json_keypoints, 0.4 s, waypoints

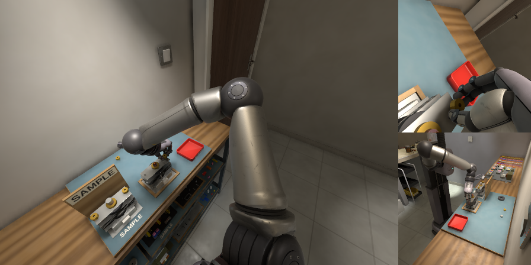R 478 -209 122, -1 0 -100, 36 -93 0, 11, tips 12 27 104, 20 51 105, 5 51 105, -9 36 47. Base. Camera 111 -58 584, 54 -51 -67, -69 -73 0
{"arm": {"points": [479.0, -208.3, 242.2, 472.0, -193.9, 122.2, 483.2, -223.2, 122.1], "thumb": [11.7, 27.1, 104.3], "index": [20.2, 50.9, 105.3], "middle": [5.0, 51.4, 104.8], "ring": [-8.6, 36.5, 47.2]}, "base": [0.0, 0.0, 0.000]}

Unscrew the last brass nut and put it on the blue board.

{"arm": {"points": [478.9, -209.7, 242.5, 467.5, -207.5, 122.6, 487.0, -211.9, 122.4], "thumb": [13.2, 39.9, 100.7], "index": [19.2, 45.9, 103.3], "middle": [5.0, 47.9, 103.6], "ring": [-8.5, 35.7, 47.0]}, "base": [-0.2, 0.0, 0.000]}
